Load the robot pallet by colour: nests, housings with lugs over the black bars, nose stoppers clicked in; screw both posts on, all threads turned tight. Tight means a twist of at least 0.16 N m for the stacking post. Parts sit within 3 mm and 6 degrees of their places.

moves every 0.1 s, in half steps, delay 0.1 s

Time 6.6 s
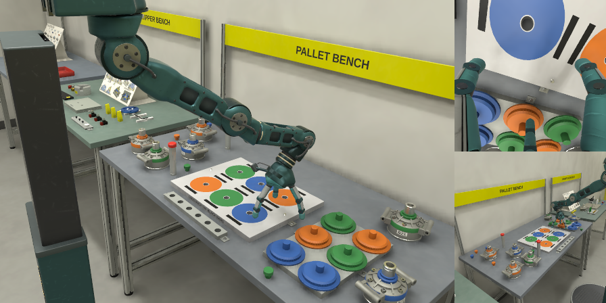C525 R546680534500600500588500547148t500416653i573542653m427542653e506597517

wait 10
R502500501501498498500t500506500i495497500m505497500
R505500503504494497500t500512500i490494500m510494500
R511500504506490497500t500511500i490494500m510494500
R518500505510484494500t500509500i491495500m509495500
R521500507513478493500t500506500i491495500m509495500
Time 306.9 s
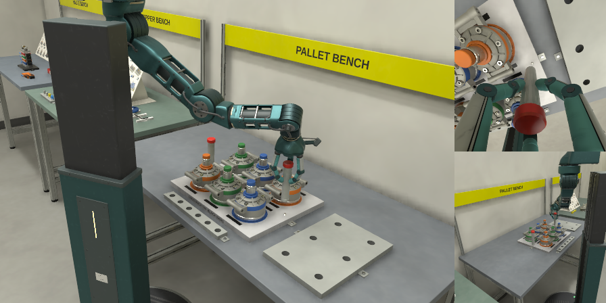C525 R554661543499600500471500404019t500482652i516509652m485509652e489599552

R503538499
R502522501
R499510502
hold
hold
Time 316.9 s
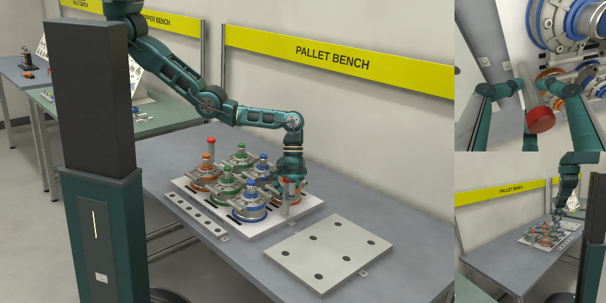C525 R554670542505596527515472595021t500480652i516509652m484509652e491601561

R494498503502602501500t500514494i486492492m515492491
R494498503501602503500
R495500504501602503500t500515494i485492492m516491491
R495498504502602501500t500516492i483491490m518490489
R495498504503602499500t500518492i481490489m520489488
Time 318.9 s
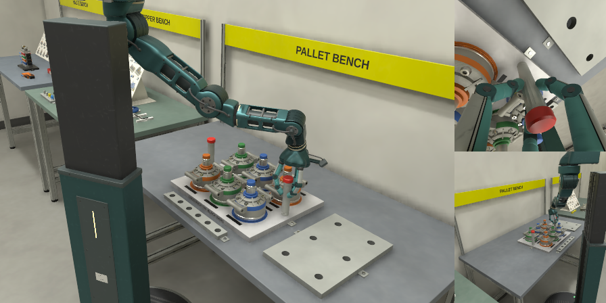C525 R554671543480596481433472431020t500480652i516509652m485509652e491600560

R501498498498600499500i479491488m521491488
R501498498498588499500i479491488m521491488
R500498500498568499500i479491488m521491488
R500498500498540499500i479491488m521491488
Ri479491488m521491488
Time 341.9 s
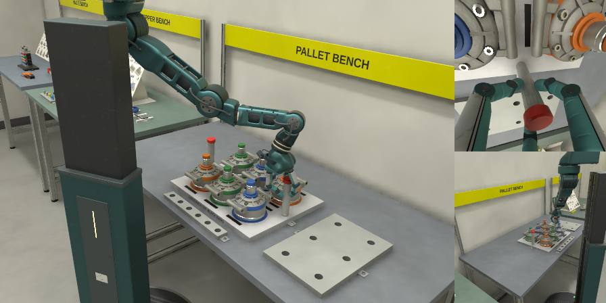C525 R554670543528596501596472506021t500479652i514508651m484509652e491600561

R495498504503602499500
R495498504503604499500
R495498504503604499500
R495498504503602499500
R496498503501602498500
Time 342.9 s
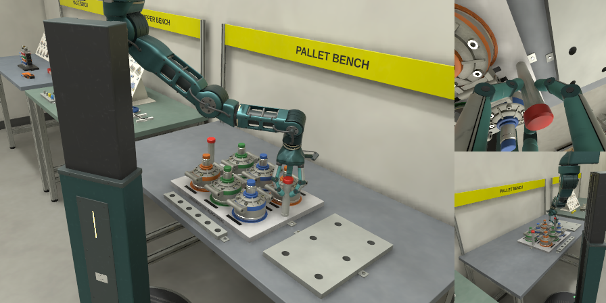C525 R554670542491596473472472408021t500479652i514508652m484509652e491600560

R499498502501602498500
R499498502499602497500
R499498502499604497500
R499498502500600500500
R499498502500586500500
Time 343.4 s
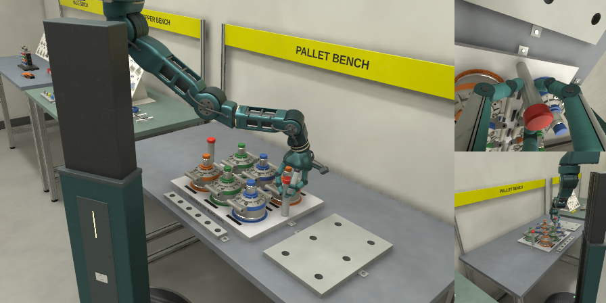C525 R554670542474596492409472470020t500479652i514508651m484509652e490601561

R499498502498568499500
R501498503498540499500
hold
hold
hold
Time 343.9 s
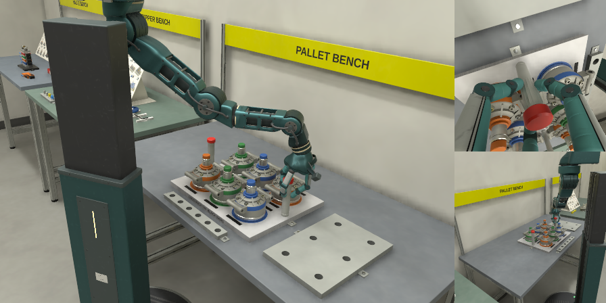C525 R554670542472596503405472510020t500479652i514508651m484509652e490601561

R502498505499496497500t500509496i491495495m511493494
R503498506501488498500t500499500i499500500m501500500
R502498508500468500500i501500500m499500500
R502498508500446500500t500499500i501501500m499501500
R502498508500422500500t500499499i501500499m498501499
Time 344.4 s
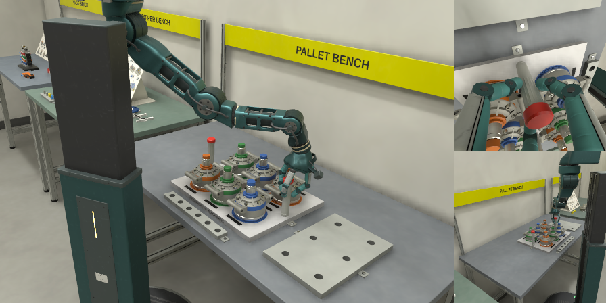C525 R554670543472596498404472495024t500477652i517510652m484509652e490601561

R502498505500408500500t500498500i500500499m497502500
R500498504501402498500t500498500
R501498503501402498500t500500501
R499498502500402500500t500501500i498499498
R496498503500402500500i497499498
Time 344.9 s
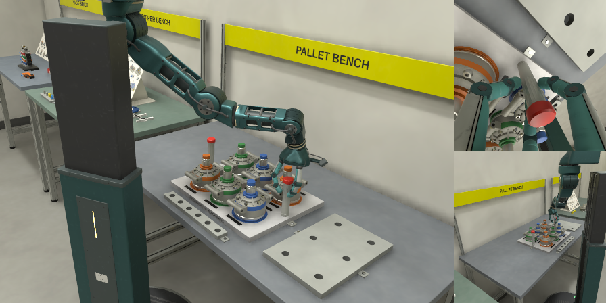C525 R554670543486596476449472418029t500476653i519511652m481511652e490601561

R496500503500400500500
R496500503500400500500
R496498500499402502500i497498499
R496498500499404502500
R497500501502418501500
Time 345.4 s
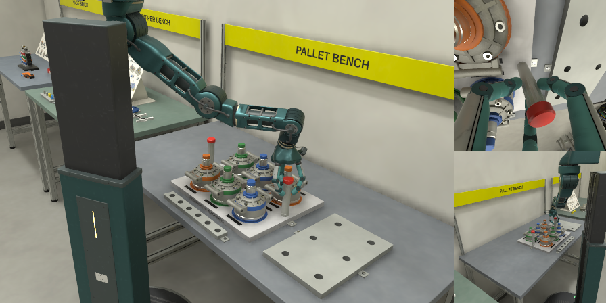C525 R554670543511596474535472411028t500476652i518511651m481511652e491600561

R497500501502436501500
R498498499500462500500
hold
hold
hold
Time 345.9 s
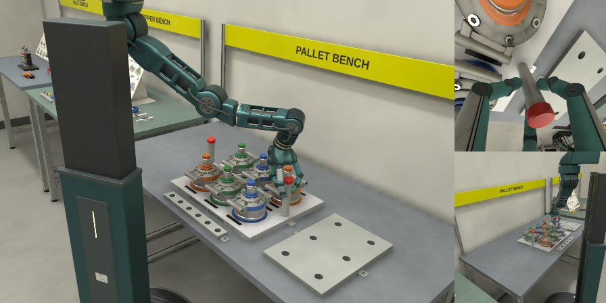C525 R554670543518596479561472426028t500476652i518510651m480511652e491600561

R500500500499504502500t500504500i502501501
R499500497499508502500
R499500497499508502500t500504500
R499502497500510500500t500504500
R502500501500528500500t500504500
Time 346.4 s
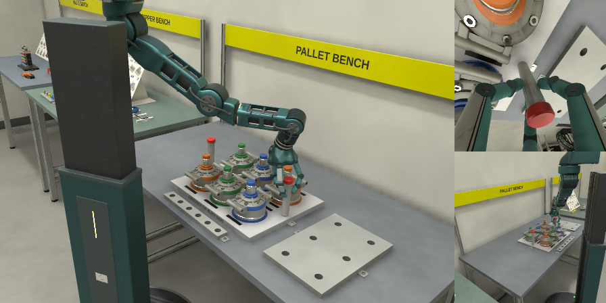C525 R554670543516596478557473423027t500480652i519511652m480511652e492599561

R502500501500552500500t500508496i490494495m510494495
R504500500498574499500t500515492i479488489m521488489
R505500498498590499500t500520488i474485483m526485484
R505498498498596499500t500520488i473485482m525486484
R504498497499598497500t500520488i473484482m525485483
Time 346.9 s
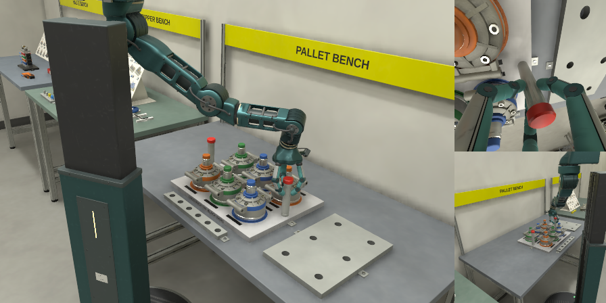C525 R554670543497596472493472404020t500484651i517510651m484509651e492599561

R502498497499598497500
R500498496501598498500
R500498496500598500500t500520489
R498498495498598499500
R498498495498598499500
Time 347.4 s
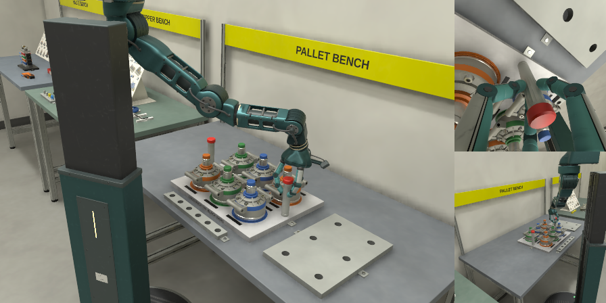C525 R555670543476596486419472448020t500484651i517510651m484509651e491600561

R496498495498596499500
R496498495497582501500
R495498497497566501500
R494498499497538501500
hold
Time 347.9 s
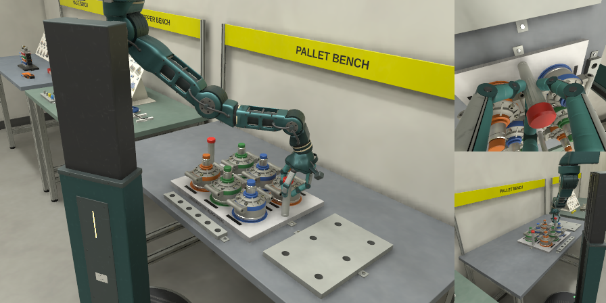C525 R555670543473596503404473509020t500484651i517510651m484509651e491601561

hold
R491498500499498502500t500515492i479487487m519489488
R488498500499490502500t500505498i492495497m507496497
R487498502499470502500t500499500i501500500m499500500
R489498503499446502500t500499500
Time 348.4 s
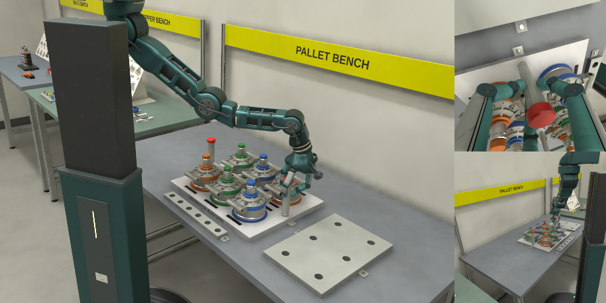C525 R555670543473596501404473503021t500482651i518510652m484509651e490601561

R489498503501424503500t500499500i502501500m498501500
R491498504501408503500t500500499
R493500505499400502500
R493502505499400502500t500503498
R495502502502414501500
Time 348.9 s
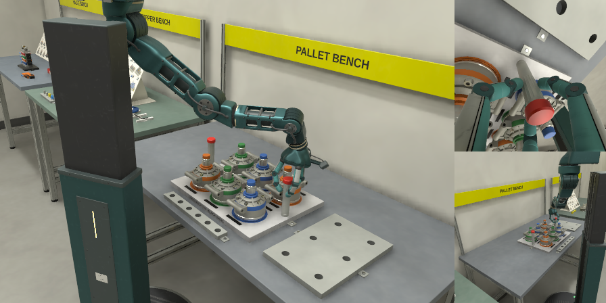C525 R554670543480596480429472436027t500478652i520511652m482511651e490602561

R496500500502432501500t500503499i499499500
R497498501502462501500t500503499i498499499
hold
hold
R501500498500504500500t500498501i501500500m500500501
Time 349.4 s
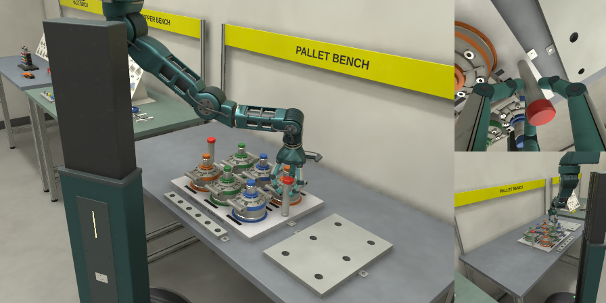C525 R553670543489596475461472412027t500480651i520512652m482511651e490601561

R504500497500506500500t500497501m501499501
R503500499500506500500
R501500498500508500500t500498501m503498501
R501500498500528500500m503498501
R503500499500552500500m504498500
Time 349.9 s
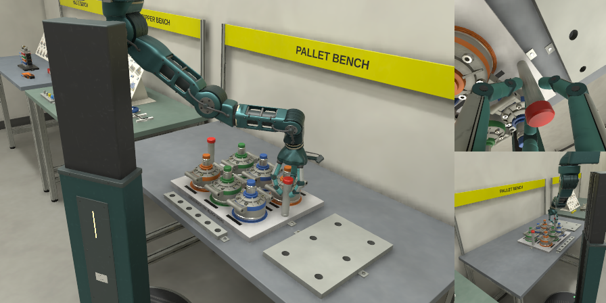C525 R554670543486596476454472415028t500477652i521512652m483510652e491600561

R503500499498576499500i501501501m505497500
R504500497498590499500t500504498i496498498m506497497
R504500497500596500500t500514494i484491492m517490490
R502498497500596500500t500522489i474485484m526485481
R503498495498584499500t500522489i477487486m526485481
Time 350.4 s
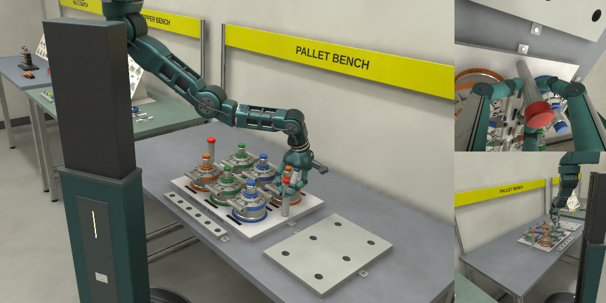C525 R554670543472596495406472479021t500479651i517510650m487507652e491601561

R503498495498566499500t500517492i482490490m521488486
R502498497498538499500t500519491i479488488m524486483
R500498496t500521490i476486485m526485481
Rt500521489i474485483m528484479
Rt500521489
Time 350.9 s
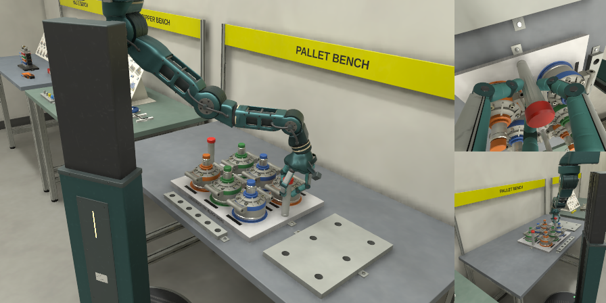C525 R554670543472596503404472509020t500480651i517510650m487507652e490601561

Rt500516492i480489488m522488485
R501496494t500506498i493496497m508495496
Rt500499500i501500500m499500500
R499496493t500499500
R499496493t500498500i502501500m499500499
R499492497498500499500t500498500i502501500m500500499
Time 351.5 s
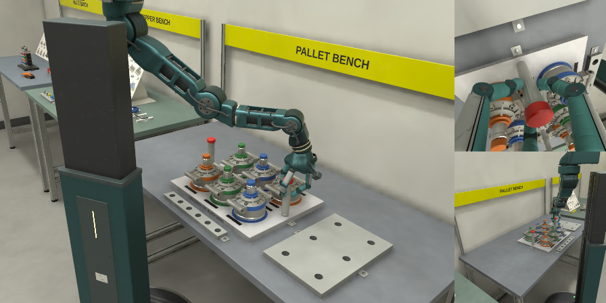C525 R554670542473596503404472509025t500478651i518510651m483510653e490601561

R498482499499498497500t500494500i506503500m497502498
R497470501500494496500t500488500i511506501m488507498
R497456501500492491500t500490500m486508498
R497444501500490488500t500494501m489506500
R496436503500490488500m496502501
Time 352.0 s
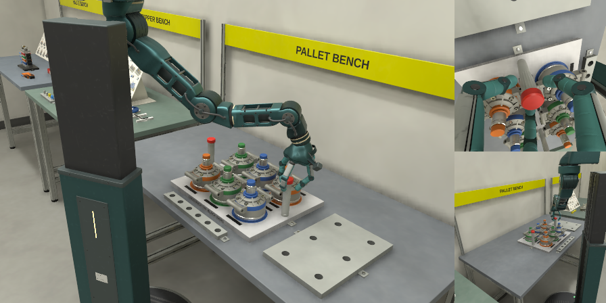C525 R554662542478598501403478506049t500467652i528516652m471517651e487605561

R495430502499490486500i501501501m500500501
R492428502500488484500
R479428504501488487500
R468432507502490488500
R461442512501490489500
